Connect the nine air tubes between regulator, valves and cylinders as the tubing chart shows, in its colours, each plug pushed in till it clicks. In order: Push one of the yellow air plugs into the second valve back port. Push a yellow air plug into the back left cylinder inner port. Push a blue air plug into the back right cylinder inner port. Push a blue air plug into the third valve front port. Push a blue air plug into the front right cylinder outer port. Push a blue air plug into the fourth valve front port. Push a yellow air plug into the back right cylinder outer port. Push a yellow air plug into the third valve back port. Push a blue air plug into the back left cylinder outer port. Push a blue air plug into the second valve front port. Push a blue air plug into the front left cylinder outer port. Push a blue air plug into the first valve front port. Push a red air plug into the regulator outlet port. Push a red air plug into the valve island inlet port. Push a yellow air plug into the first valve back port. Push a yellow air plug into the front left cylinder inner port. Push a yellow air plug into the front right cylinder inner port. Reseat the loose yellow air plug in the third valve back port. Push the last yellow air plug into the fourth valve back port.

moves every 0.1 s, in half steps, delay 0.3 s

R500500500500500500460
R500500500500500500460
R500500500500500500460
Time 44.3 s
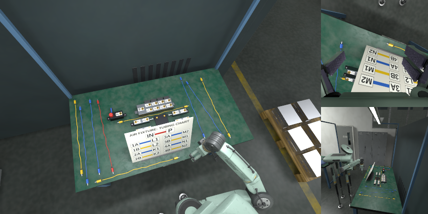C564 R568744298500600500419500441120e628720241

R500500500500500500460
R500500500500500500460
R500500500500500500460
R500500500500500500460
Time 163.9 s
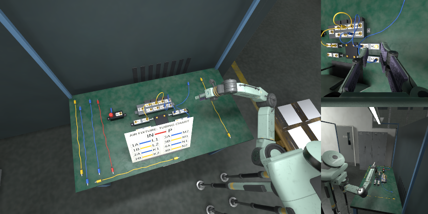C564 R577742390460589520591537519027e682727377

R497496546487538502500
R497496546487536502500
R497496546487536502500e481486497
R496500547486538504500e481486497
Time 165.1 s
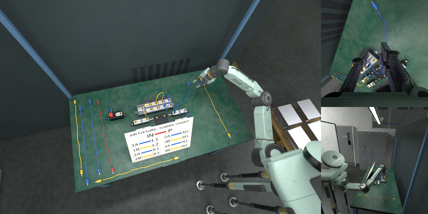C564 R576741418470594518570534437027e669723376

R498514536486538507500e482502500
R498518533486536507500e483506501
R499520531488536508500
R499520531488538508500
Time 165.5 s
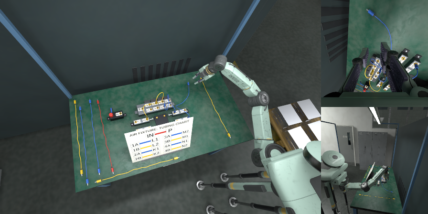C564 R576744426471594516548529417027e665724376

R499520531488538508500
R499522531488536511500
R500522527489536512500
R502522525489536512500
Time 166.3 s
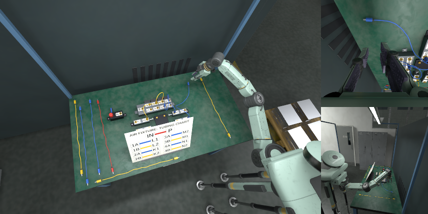C564 R576752438467593515495514401027e663730378

R500526518493536515500
R501526517493536515500
R504524514494536516500
R502526513495536515500
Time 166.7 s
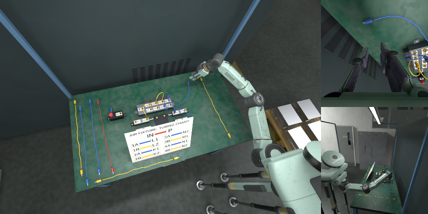C564 R576758442463591518468506405027e666734379

R502526513497536516500e531518503
R499526510496536517500
R503526508497538516500
R502526507498536517500
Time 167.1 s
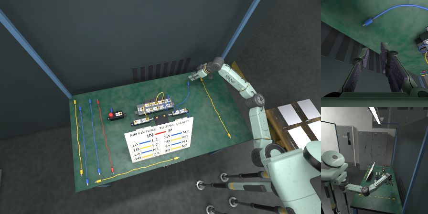C564 R576762445459588524447498415027e670738380

R502526507498536517500
R502528507498536517500
R502526504501536517500e524514500
R503524503502534515500
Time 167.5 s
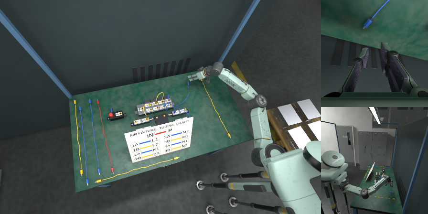C564 R577768447456583535425488435027e678743380

R502514501502522510500
hold
hold
hold
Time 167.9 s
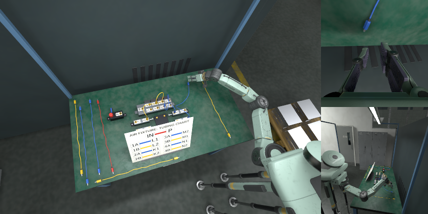C564 R577773448457578545414480453027e682746380

R500510500500514506500
R502522501504530511500
R502528501505538515500
R500526500505538515500
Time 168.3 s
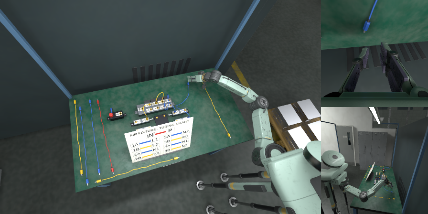C564 R577774448457577547413478456027e682746380

R498526499507536514500e496514502
R500526497508536512500
R500520497506530511500
R498514499503522508500
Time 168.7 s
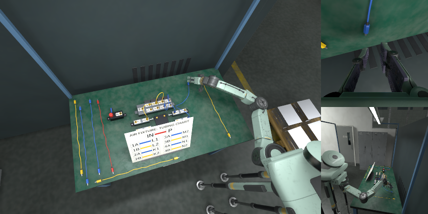C564 R577779448464571560407470480027e682751380

R500508500502512504500
hold
hold
R504526498
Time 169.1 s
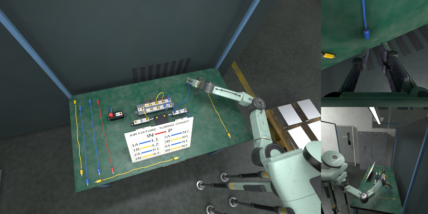C564 R577783448472566569407464497027e680754380

R505548497500498503500e513524498
R504550498
R501536498
R501524498
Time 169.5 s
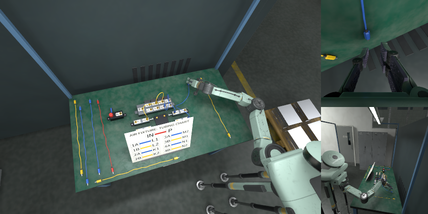C564 R578787448472566570407463497027e682756380

R500518500
R500512500
hold
R499510502498500499473
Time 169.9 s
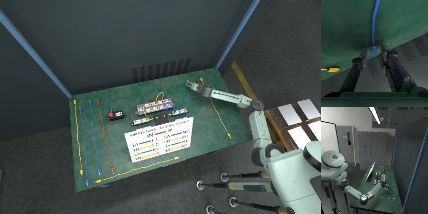C564 R578793447470565570407462496027e683760379

hold
hold
hold
R500506500499500502500
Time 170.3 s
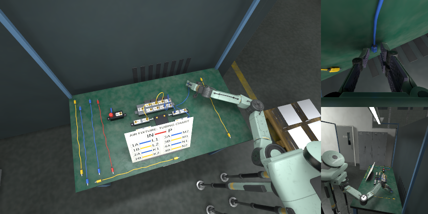C564 R578793447471565570407463496023e682760379

hold
hold
hold
hold
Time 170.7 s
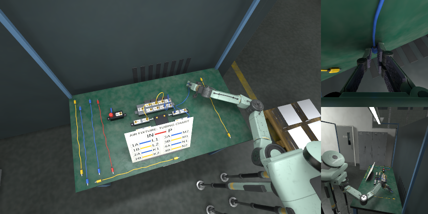C564 R578794447471565570407462496012e683760379

hold
R497494500
R497482500
R499460502e495474503
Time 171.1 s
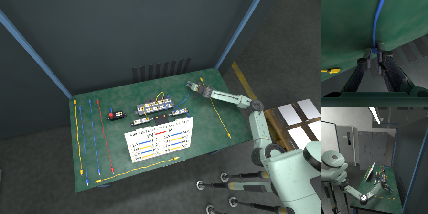C564 R578794447471565570408462496012e683760379

R500442500497502500500e495464503
R498424496486504504500e486456504
R492414491473508506500
R485410481467510508500
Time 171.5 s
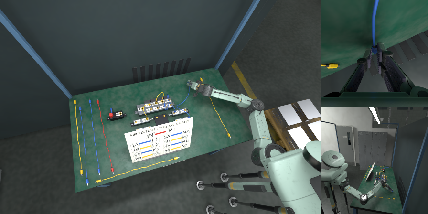C564 R578787448471566569407462497012e682756380

R475412471464508508500e455448500
R471412464464508511500e448446499
R466416460464508511500e446450495
R461422453464510511500
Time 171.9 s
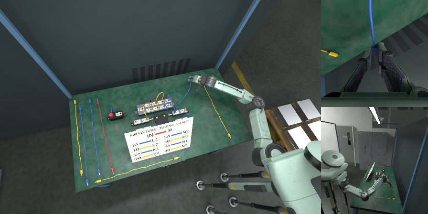C564 R575769444470578555410458511012e675746380

R458426448465510510500
R455432445465510510500
R452438442465508510500
R450446438465510510500
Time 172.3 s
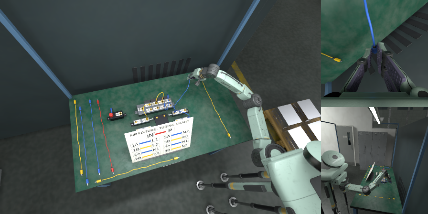C564 R567752434467588535415456528012e662736379

R450452435467510508500
R447462433465510507500e439468476
R447474433464510505500
R449490434464512505500
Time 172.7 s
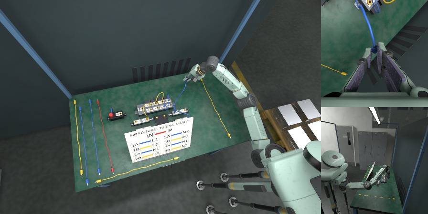C564 R557740422463592515420460544012e649729375

R449506437466512505500
R455528442466512505500
R460546449465514507500
R470560461465514507500
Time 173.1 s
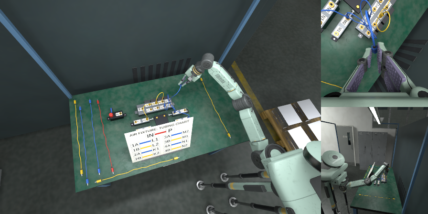C564 R546737408460591495426471560012e638727371

R478570470465514507500e511566515
R487574481467514508500e521570518
R493576486467516508500
R497574492467516508500
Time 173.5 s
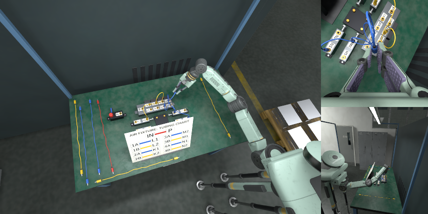C564 R539749399454586477433484573012e636738373

R500572497468516509500
R501560498474514509500
R503544500482512506500
R501524498490506502500
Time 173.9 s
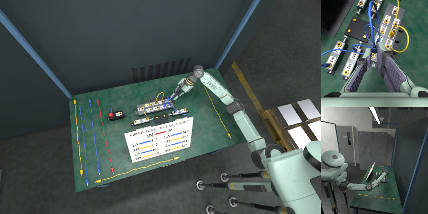C564 R538765397446576464443499582012e642755376

hold
hold
hold
R500522503
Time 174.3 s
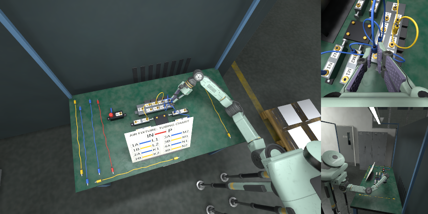C564 R539770397442571460447505585012e644762376

R500542503499500502500
R500542503
R500528500e508516499
R501520498e507508501
R500518500e507504501
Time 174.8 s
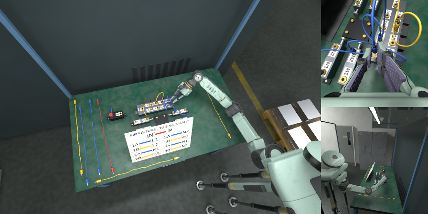C564 R539776397442571460447505585012e645766375

R499516502e501508498
R500518500e501510498
hold
R500510500501500498500
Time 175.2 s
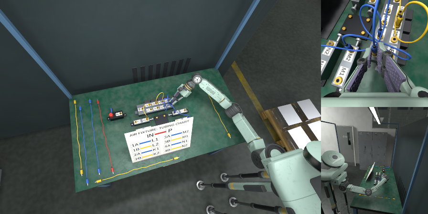C564 R539780397441570459447505585012e646767375

hold
hold
R500514500
R500518500
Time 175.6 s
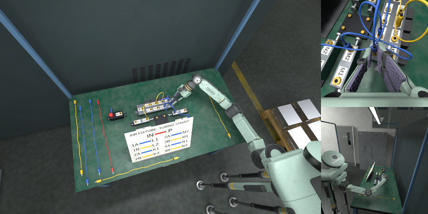C564 R539780397441570460447504585012e646768375

R500524500
R500528500
R500528500
hold
hold
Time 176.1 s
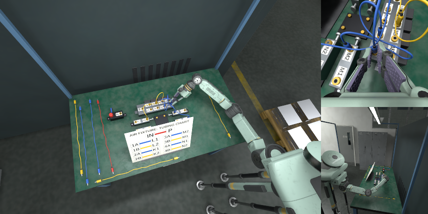C564 R539781397440569460447504585012e647769375

R500514500
R500506500
R500502500
R500498500
R500496500
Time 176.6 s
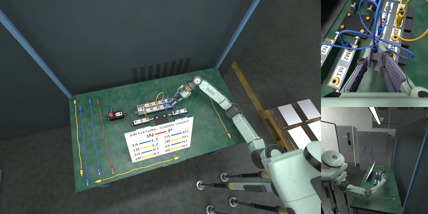C564 R539782397440569460447504585012e647769375

hold
hold
R502496501500500500512
hold
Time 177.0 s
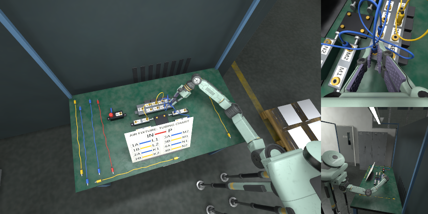C564 R539782397442571460447505585012e646768375

hold
hold
hold
hold
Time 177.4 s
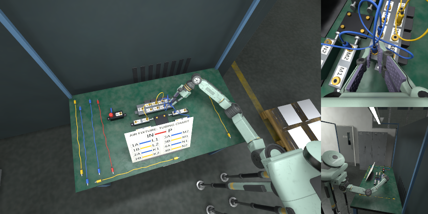C564 R539781397442571460447505585020e646768375

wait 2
R507490504
R516476512500500500503
R528454519
R533436523
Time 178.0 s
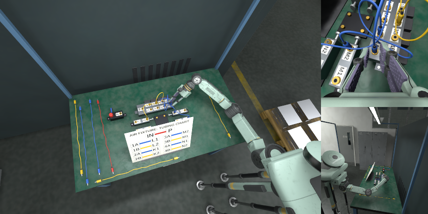C564 R539781397442571460447505585024e646768375

R522412517
R508396507e490428502
R500384500
R500392500
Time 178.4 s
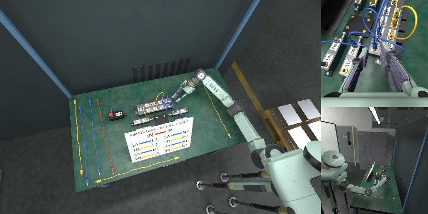C564 R545768401441570460447505585027e648761377

R498428499
R498464499
R500492500
hold
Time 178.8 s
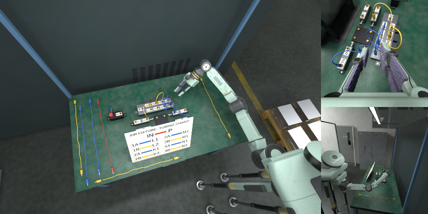C564 R545747401442571460447505585027e643746376

R500500500
hold
hold
R499500502
R496494502503502500500
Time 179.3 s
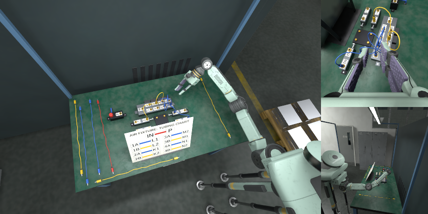C564 R545745401442571460447505585027e643745376

R489486501506504500500
R483478501508508499500
R479472503511510499500e484482494
R475462505514512499500e478482489
R470452503516514500500e475478486
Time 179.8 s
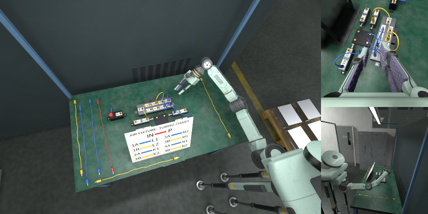C564 R543744401441572463449503586027e642743375

R468440504519518503500e474472488
R463430503520522504500e469470484
R460418503522524506500e466466478
R460406500523526510500e464462477
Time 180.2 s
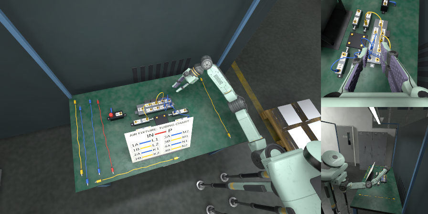C564 R538735402438575475457494590027e637738373

R462396498524526513500e465462473
R464394493525524514500e461466469
R464394487528518516500e457474468
R466400484530514518500e455486466
